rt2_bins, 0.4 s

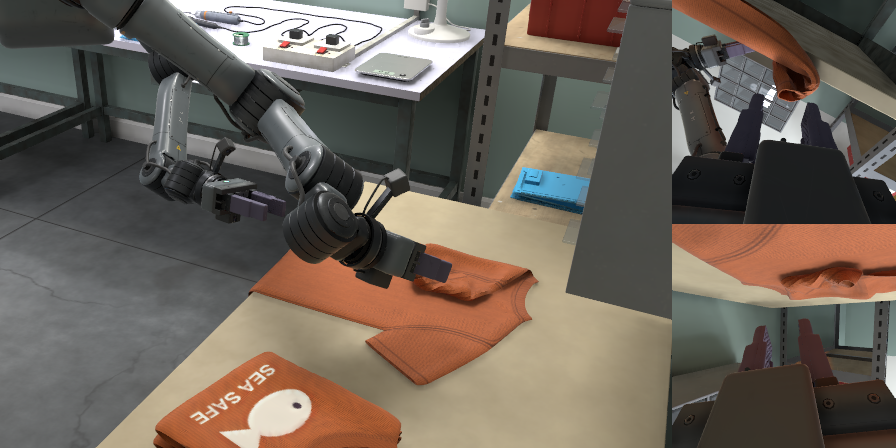R 448 -625 840, 84 18 -51, -31 93 -18, 30. L 313 -268 767, 57 -82 5, 80 55 -22, 40. Base. Camera 25 -1396 1366, 30 83 -47, 95 -32 4

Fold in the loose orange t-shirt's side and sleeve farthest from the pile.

0 134 133 129 119 154 137 167 128 128 128 128 128 128 146 128 128 128
